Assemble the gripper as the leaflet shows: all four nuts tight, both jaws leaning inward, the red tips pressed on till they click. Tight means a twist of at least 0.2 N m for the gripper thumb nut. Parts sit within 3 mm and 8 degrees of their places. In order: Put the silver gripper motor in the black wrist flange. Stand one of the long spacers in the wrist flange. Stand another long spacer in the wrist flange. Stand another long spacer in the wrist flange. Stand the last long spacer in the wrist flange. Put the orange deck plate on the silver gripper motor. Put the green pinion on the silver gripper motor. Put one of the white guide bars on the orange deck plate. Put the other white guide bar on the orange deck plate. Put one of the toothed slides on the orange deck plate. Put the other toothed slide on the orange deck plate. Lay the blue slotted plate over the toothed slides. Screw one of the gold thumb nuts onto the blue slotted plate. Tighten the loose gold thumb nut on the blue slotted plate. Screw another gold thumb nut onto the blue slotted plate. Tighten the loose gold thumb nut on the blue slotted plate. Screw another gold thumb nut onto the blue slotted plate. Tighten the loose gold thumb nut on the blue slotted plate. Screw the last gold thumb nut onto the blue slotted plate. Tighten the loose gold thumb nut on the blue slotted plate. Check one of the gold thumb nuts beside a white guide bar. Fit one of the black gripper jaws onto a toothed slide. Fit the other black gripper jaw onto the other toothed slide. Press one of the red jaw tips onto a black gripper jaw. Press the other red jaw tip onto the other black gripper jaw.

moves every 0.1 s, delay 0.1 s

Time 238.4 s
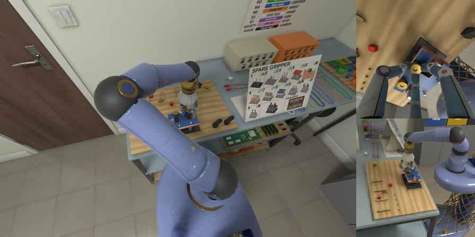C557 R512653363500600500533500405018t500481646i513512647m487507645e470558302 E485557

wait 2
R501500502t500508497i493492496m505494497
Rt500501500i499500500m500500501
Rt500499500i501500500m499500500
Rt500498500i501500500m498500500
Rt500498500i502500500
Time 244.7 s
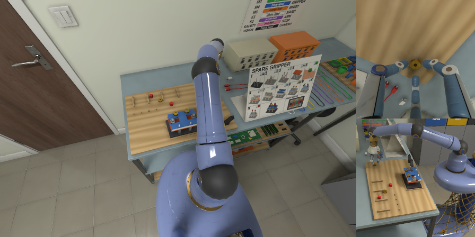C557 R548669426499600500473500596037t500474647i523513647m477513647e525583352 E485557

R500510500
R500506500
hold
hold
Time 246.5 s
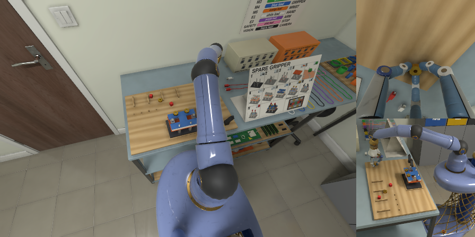C557 R548673426499600500473500596019t500483646i515508646m484509646e525584353 E485557

R500491500m516490491
R500483499500499500500
R499476497500498500500
R496470491500493500500
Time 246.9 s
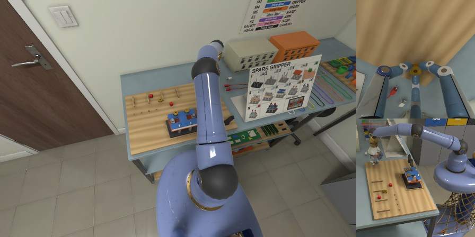C557 R548666426499600500472500596019t500483646i515508646m484509646e524580351 E485557

R492466485500487500500
R487465477500479500500e485463480
R483468470499473500500
R479474463499467500500
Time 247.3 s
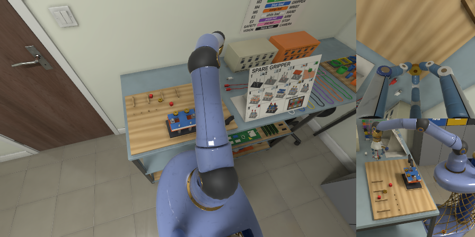C557 R543652416499600501445499583019t500483646i515508646m484509646e519564342 E485557

R478482459499463499500
R476489457499461499500
R475495456499461500500
R476498456499461500500
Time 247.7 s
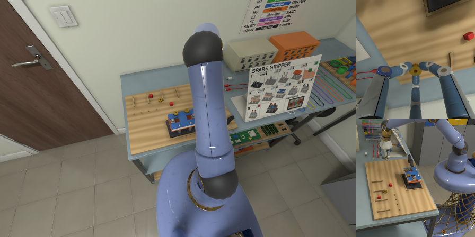C557 R533647398500600501408499540019t500483646i515508646m484509646e516547327 E485557

R477499457499461500500
R477500457499461500500
R477500457499461500500
R476500457499462499500
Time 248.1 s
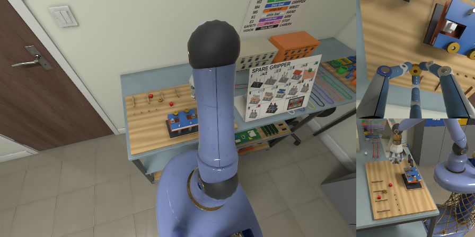C557 R523647379499600501402499482019t500483646i515508646m484509646e518536312 E485557

R476500457499462499500
R476499457499462500500
R477499458499462500500
R478499459499463500500
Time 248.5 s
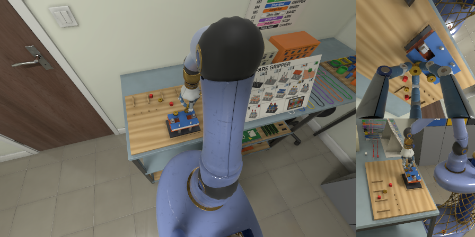C557 R512646360500600501428500431019t500483646i515508646m484509646e521530298 E485557

R479500461499465500500
R481500467499470500500
R485500473499476500500
R490501483499484500500
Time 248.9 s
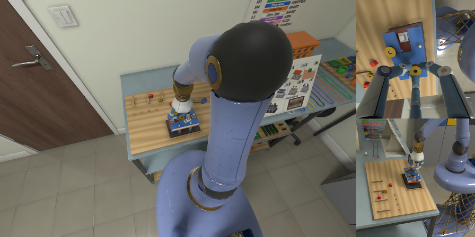C557 R504646345500600500467500406019t500483646i515508646m484509646e523527289 E485557

R495501491499491501500
R497500496
R499500498500499500500
R500500499
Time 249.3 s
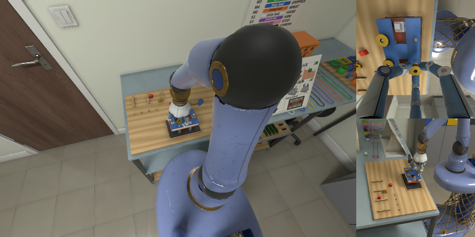C557 R503647342500600500475500403019t500483646i515508646m484509646e524527287 E485557

Rm515489491
hold
hold
R500503500
